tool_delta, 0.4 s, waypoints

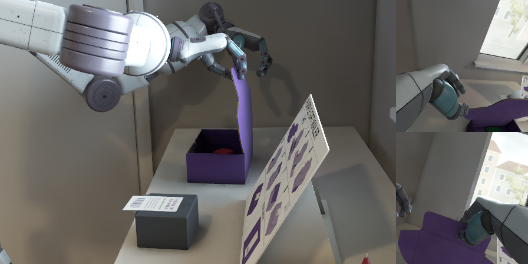R 92 261 1491, 61 76 24, 79 -59 -14, 0, tips 22 47 153, 30 67 155, 6 65 154. L 155 289 1718, -1 71 -71, -100 0 1, 28, tips 21 -34 153, 30 -82 154, 6 -82 154. Base. Camera 543, -1 27 96, 100 4 0

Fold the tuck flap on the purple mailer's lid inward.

R501478499469500488500t501513496i499489496m500496498 L500500500500500500501t500500500i500500500m500501500 B500500500
